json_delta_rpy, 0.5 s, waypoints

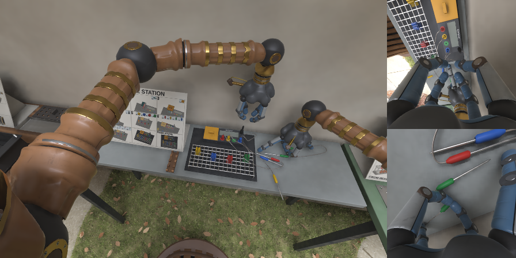R 686 -372 2, 1 0 -100, 97 23 1, 0, tips 0 -8 161, 135 0 166, 0 8 161, -136 0 166. L 692 -139 214, 0 0 -100, 84 54 0, 29, tips 0 24 179, 25 0 179, 0 -25 179, -25 0 179. Base. Camera 114 10 769, 63 11 -77, 17 -99 0

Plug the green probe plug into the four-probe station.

{"right": {"position": {"x": 0.1, "y": -0.2, "z": 5.6}, "rotation": {"roll": 0.0, "pitch": 0.1, "yaw": 0.0}, "thumb": {"thumb_x": 0.0, "thumb_y": 5.1, "thumb_z": -3.1}, "index": {"index_x": -8.6, "index_y": 0.0, "index_z": 5.4}, "middle": {"middle_x": 0.0, "middle_y": -7.6, "middle_z": -5.5}, "ring": {"ring_x": 2.9, "ring_y": 0.0, "ring_z": 2.0}}, "left": {"position": {"x": 0.2, "y": -0.1, "z": -0.1}, "thumb": {"thumb_x": 0.0, "thumb_y": -0.2, "thumb_z": -0.1}, "index": {"index_x": -0.1, "index_y": 0.0, "index_z": 0.0}, "middle": {"middle_x": 0.0, "middle_y": 0.1, "middle_z": 0.0}, "ring": {"ring_x": 0.1, "ring_y": 0.0, "ring_z": 0.0}}, "base": {"forward": -0.1, "left": 0.1, "turn_left": 0.0}}
